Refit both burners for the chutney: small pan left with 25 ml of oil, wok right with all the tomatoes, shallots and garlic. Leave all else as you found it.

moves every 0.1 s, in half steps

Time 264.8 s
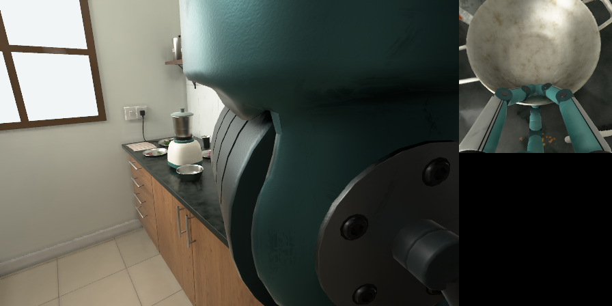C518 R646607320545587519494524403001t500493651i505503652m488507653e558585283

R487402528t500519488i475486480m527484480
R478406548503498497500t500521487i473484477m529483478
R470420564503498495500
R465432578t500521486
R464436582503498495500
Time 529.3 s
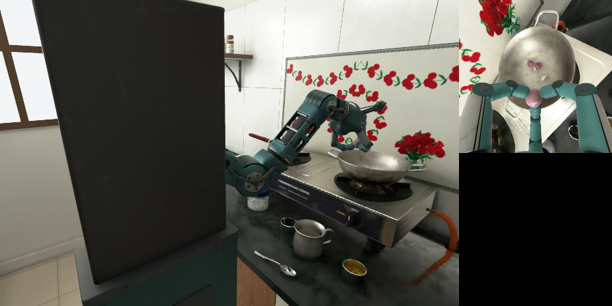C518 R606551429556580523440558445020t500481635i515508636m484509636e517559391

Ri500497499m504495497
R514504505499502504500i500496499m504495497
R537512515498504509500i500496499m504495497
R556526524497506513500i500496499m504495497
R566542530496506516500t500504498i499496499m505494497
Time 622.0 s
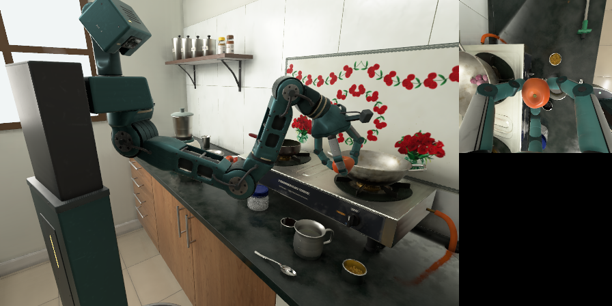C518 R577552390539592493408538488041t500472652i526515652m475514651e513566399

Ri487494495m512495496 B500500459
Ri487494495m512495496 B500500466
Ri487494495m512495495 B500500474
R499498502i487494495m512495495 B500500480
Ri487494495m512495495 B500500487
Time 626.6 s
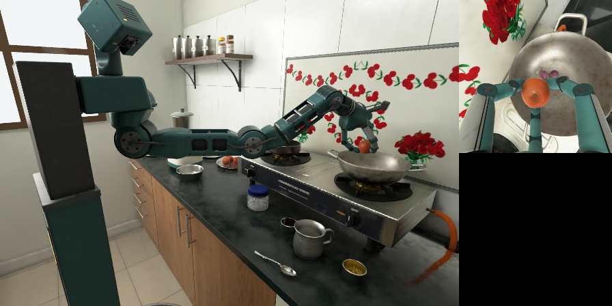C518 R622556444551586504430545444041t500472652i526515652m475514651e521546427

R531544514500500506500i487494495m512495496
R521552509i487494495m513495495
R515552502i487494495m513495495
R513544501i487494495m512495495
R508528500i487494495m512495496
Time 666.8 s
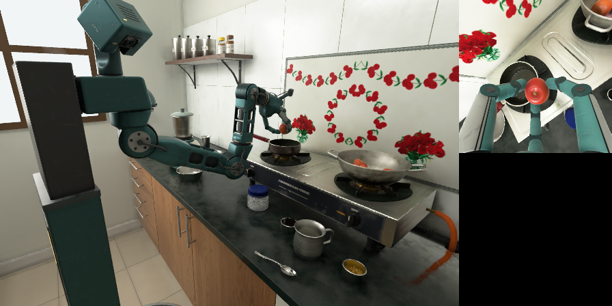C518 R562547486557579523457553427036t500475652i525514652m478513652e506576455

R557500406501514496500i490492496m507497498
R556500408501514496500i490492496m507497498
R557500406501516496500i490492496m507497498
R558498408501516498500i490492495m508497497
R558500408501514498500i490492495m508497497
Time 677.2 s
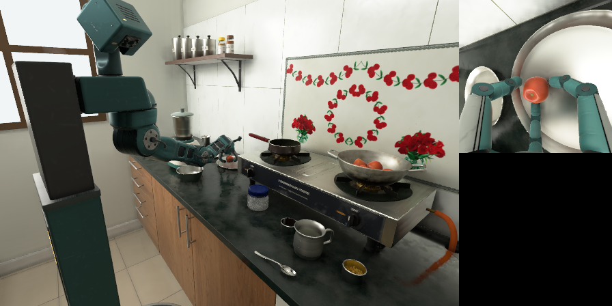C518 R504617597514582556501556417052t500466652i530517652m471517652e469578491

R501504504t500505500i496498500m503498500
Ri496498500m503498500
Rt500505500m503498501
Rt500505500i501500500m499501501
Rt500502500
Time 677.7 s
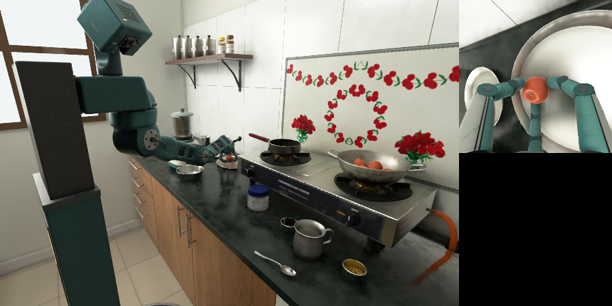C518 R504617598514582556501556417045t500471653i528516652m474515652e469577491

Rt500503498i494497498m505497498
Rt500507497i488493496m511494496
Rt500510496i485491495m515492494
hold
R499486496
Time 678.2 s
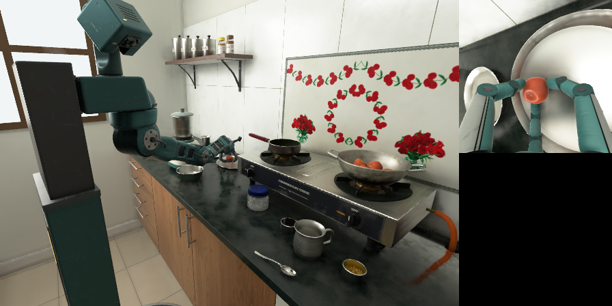C518 R504617598514582556501556417041t500472652i526515652m475514652e469577491

R499462488i488493496
R500434475500502500500
R504412462500504500500
R514402453499508498500
R525404448499512498500
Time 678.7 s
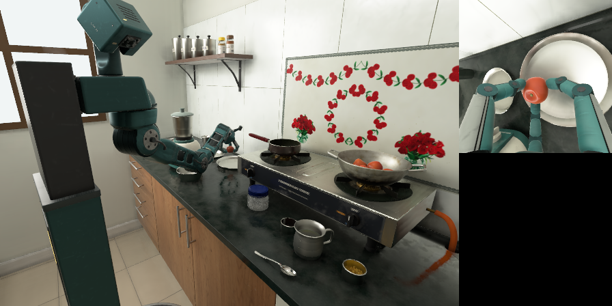C518 R506597589517582555498556417040t500472652i525515652m475514652e468584487

R532408444499514498500
R536412441497514497500
R540412440497514497500
R540412440499514496500
R540410440499514496500
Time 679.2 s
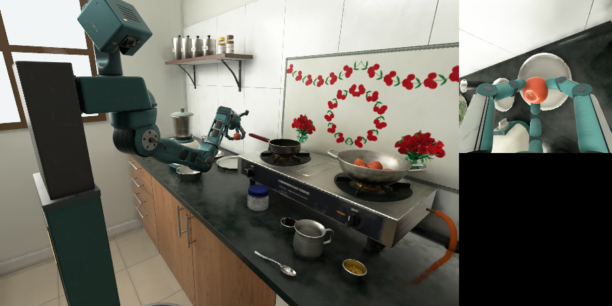C518 R516574573526581552489556418040t500472652i525515652m475514652e473582486

R538412440497514497500
R540414440497516497500
R542418435499516496500m512492495
R545424430499516496500m512492495
R548434425497516497500i488494496m512491495
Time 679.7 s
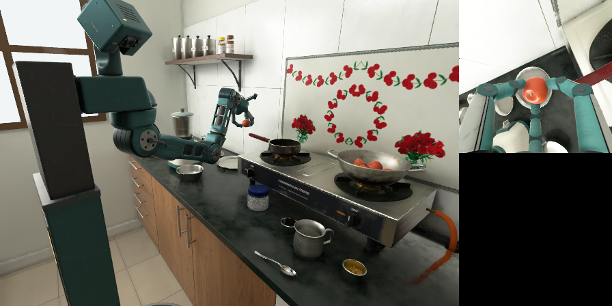C518 R527552555536581547479556420040t500472652i525515652m475514652e482573486

R553446419496516495500i488494496m512491495
R556458414498516494500i488494496m512491495
R557470412499516496500i488494496m512491495
R558482408499516496500i488494496m512491495
R560492407497516497500i488494495m511491495
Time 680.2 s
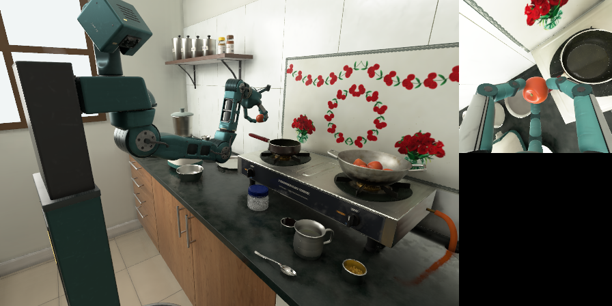C518 R543544531546580540470556423040t500472652i525515652m476514652e493569479

R560498407497516497500i488494495m511491495
R560500407499514496500i488494495m511491495
R560500407499514496500i488494496m511491495
R562500407499516498500i489494496m511491495
R560500407499516496500m511490495
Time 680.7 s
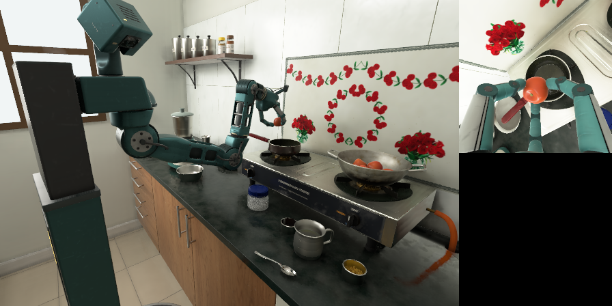C518 R559544506553578532461556427040t500472652i525515652m476514652e503571465

R560500407497516497500m511490495
R560500407497514497500m511490495
R559500405499514496500m511490495
R559500405499516496500i489494496m511490495
R560500407499516496500i489494496m511490495
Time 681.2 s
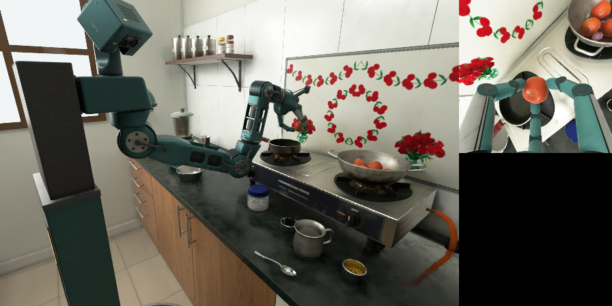C518 R575544480559577523453557432040t500472652i525515652m476514652e511571449

R560498407499516496500i489494496m511490495
R558500408499514496500i489495496m511490495
R560500407499514496500i489495496m511490495
R560504407499516496500m511490494
R558506408498516494500i489495496m511490494
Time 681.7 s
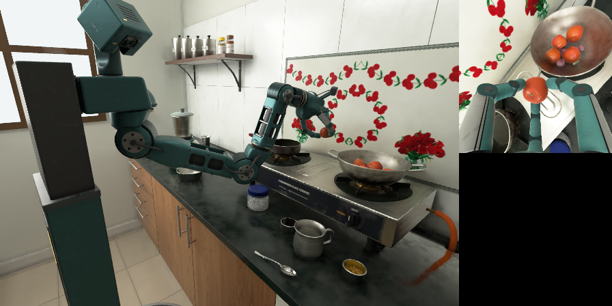C518 R592544455564575514445558439040t500472652i525515652m476514651e516570433

R556510410498514494500i489495496m511490494
R554514417499514496500i489495496m511490495
R545514430499512496500i489495496m511490495
R533512447499510496500i489495496m511490495
R522510467499506498500i489495496m511489495
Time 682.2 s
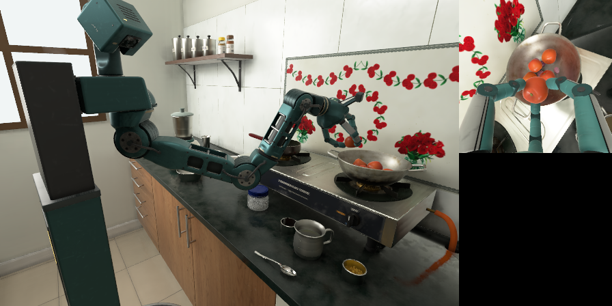C518 R604548436568573506441559445040t500472652i525515652m476514651e517570422

R511508480i489495496m511489495
R506502490499502498500i490495496m511489494
Ri490495496m511489494
R500500500i490495496m511489494
Ri490495496m511489494
Ri490495496m511489494
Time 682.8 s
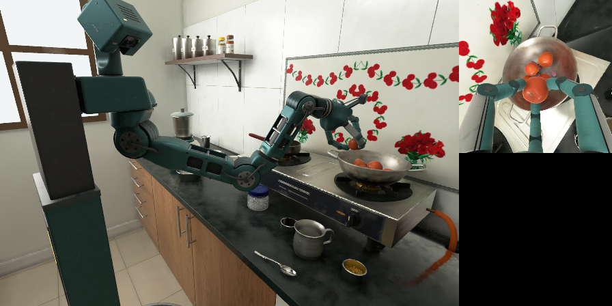C518 R605548434568573505441559445040t500472652i525515652m476514651e517570421

R505500496499500504500i490495496m511489494
R517504487499500513500i490495496m511489494
R535512476499500521500i490495496m511489494
R549524468498500530500t499509497i490495496m511489494
R548538470499500527500m511489495
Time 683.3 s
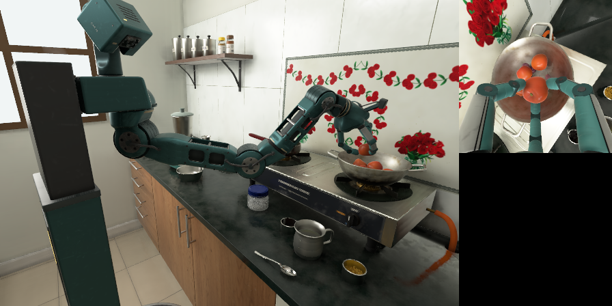C518 R613553429554584504431547444040t500472652i526515652m476514651e520559418

R537552482500500516500m511489495
R525556493500500506500m511489495
R516548500m511489495
R509534502m511489494
R504522501t499510497m509489495
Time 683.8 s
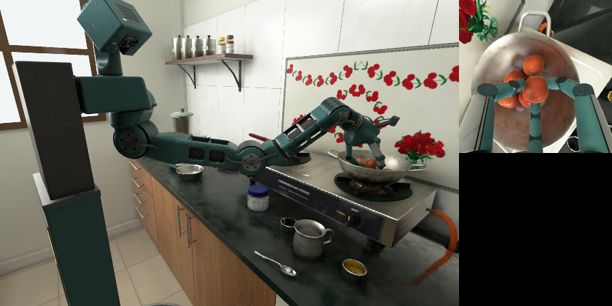C518 R618564427550586504429544444040t500472652i526515652m477513651e520556417

R504518501t499510497m509490496
Rm508490496
Rt499510496m509490495
Rt499510496m509490495
Rt499510496m509490495
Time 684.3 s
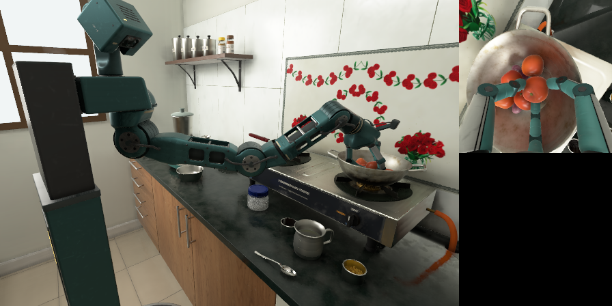C518 R619566427550587504429543444040t500473652i526515652m477513651e520557417

Rm510489495
Rm510489495
Rm509489495
Rt500505498i494497498m505494497
R498498501t500501500i499500500m501499500
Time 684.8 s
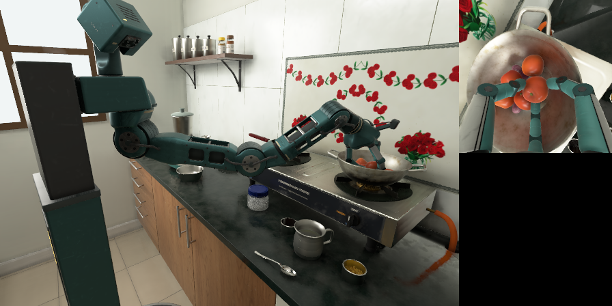C518 R619566427550587504429543444040t500472652i526515652m476514651e520557417

Rt500499500i501500500m499500500
R498496501t500499500i501501500m499501500
R496486501t500498500i502501500m498501500
R492468500t500498500i502501500m498501500
R489452499t500495500i503502500m497502500
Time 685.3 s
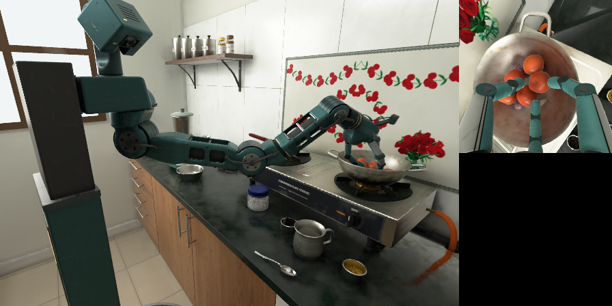C518 R617561427550587504429544444046t500469652i529517652m474515651e520555417

R491442498i502501500m496502501
R494442500t500496500
R496454501m497502501
R498468501
R500480500
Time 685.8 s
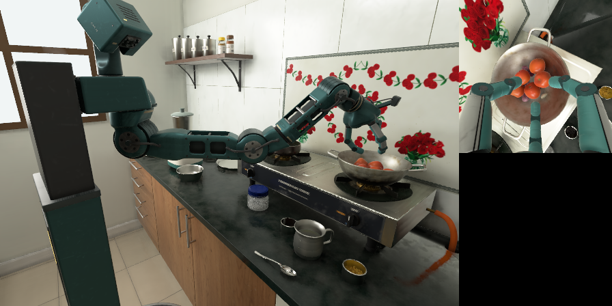C518 R616549427550587504429543444054t500465652i530517652m470517652e522546417

R500488500
hold
hold
hold
R498478501t500495500i505503500m495503500
R491454505t500489500i510506500m490506500
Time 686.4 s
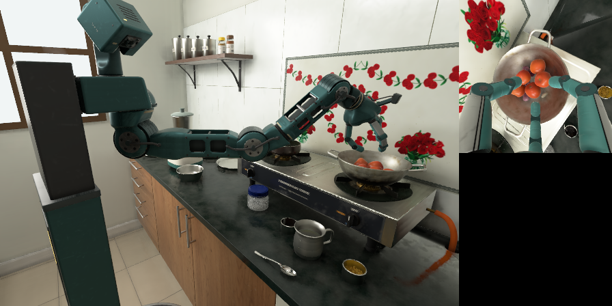C518 R616547427550587504429543444056t500464652i531518652m469518652e522544417

R471438514503502497500t500484500i514508500m486508500
R449438524505502495500t500482500i516509500m484509500
R432444533506504492500t500482500i516509500m484509500
R423452537506504492500t500482500i517510500m484509500
R420458540507504494500t500483500i517510500m484509500
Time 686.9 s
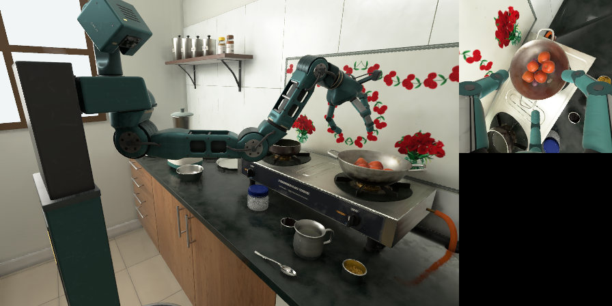C518 R602531434555583507431550448106t500438653i553531653m447531653e522547421

R419458538507504494500t500482500i516510500m484509500
R428462534507504494500t500484500i515508500m485509500
R439468529507504496500
R454474523t500497501
R467482515502502499500t500498500
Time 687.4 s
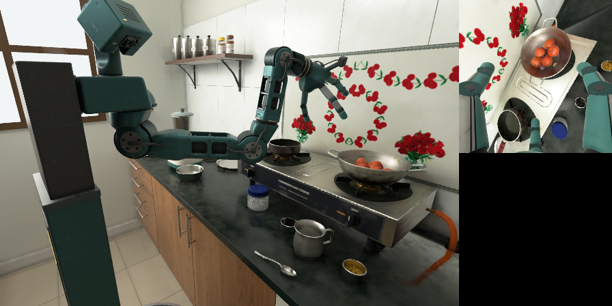C518 R585522442560579509432557454148t500416653i573542653m427542653e521549427

R478488510501502498500
R488494508
R495498504
R498498501t500501500
hold
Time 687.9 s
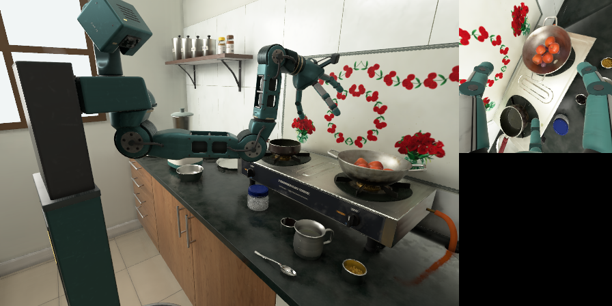C518 R582520444561579509432558455148t500415653i573542653m427542653e521549429

hold
hold
hold
hold
hold
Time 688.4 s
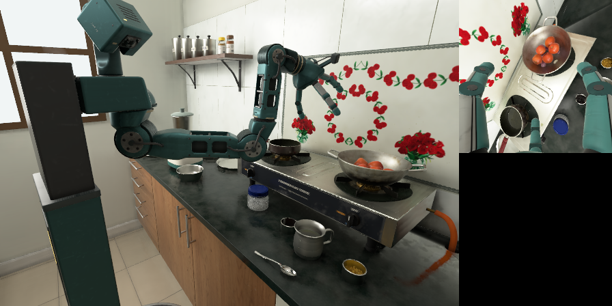C518 R582520444561579509432558455148t500416653i573542653m427542653e521549429

hold
hold
hold
hold
hold
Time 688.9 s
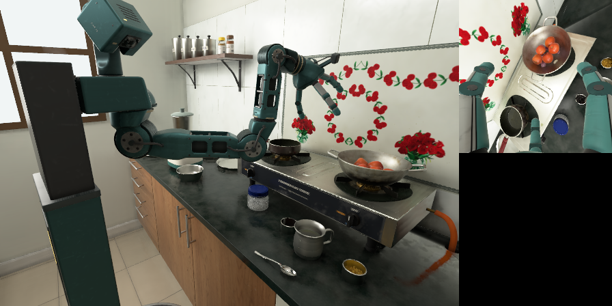C518 R582520444561579509432558455148t500416653i573542653m427542653e521549429

done
